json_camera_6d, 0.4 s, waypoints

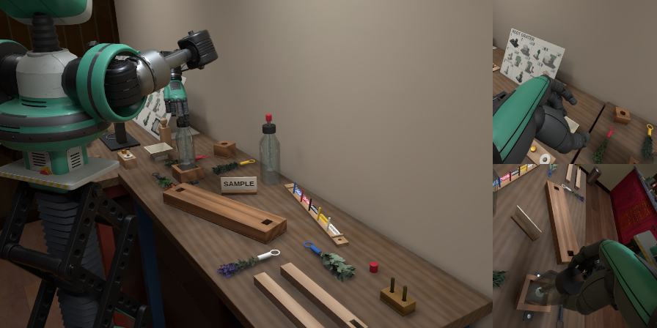R -218 -149 1740, 4 93 37, 22 35 -91, 40, tips 15 17 125, 24 72 126, 6 71 126, -10 40 66, -22 39 59. L -421 -276 1838, 74 64 22, -16 48 -86, 32, tips 15 -14 124, 15 -79 126, 7 -43 74, -10 -40 66, -21 -39 59. Base. Camera 724, -4 -92 -38
{"right": {"position": [-0.218, -0.149, 1.740], "rotation": [0.974, -0.116, 0.192, 0.221, 0.353, -0.909], "gripper": 0.040, "thumb": [0.015, 0.017, 0.125], "index": [0.024, 0.072, 0.126], "middle": [0.006, 0.071, 0.126], "ring": [-0.010, 0.040, 0.066], "little": [-0.022, 0.039, 0.059]}, "left": {"position": [-0.421, -0.276, 1.838], "rotation": [0.652, -0.606, -0.456, -0.158, 0.479, -0.863], "gripper": 0.032, "thumb": [0.015, -0.014, 0.124], "index": [0.015, -0.079, 0.126], "middle": [0.007, -0.043, 0.074], "ring": [-0.010, -0.040, 0.066], "little": [-0.021, -0.039, 0.059]}, "base": [0.000, 0.000, 0.000]}

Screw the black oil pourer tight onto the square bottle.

{"right": {"position": [-0.219, -0.146, 1.742], "rotation": [0.987, 0.027, -0.160, -0.159, 0.374, -0.914], "gripper": 0.025, "thumb": [0.016, 0.023, 0.124], "index": [0.024, 0.070, 0.125], "middle": [0.006, 0.070, 0.125], "ring": [-0.010, 0.040, 0.063], "little": [-0.021, 0.039, 0.057]}, "left": {"position": [-0.421, -0.276, 1.838], "rotation": [0.652, -0.606, -0.456, -0.158, 0.479, -0.863], "gripper": 0.032, "thumb": [0.015, -0.014, 0.124], "index": [0.015, -0.080, 0.125], "middle": [0.007, -0.043, 0.075], "ring": [-0.010, -0.040, 0.066], "little": [-0.021, -0.039, 0.059]}, "base": [0.000, 0.000, 0.000]}
